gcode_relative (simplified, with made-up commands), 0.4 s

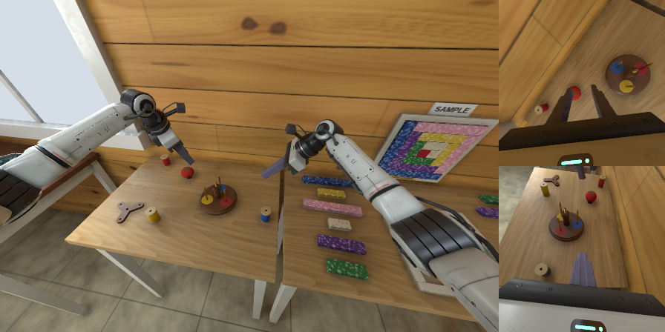R 622 46 119, 5 64 -76, 100 -7 0, 0. L 626 354 154, 37 -10 -92, -65 -74 -18, 47. Base. Camera 153 16 549, 75 15 -64, 19 -98 0

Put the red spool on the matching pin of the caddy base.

T2 G91 G1 X27.5 Y56.8 Z-7.0 A-4.6 B-5.4 C14.1 S49.8
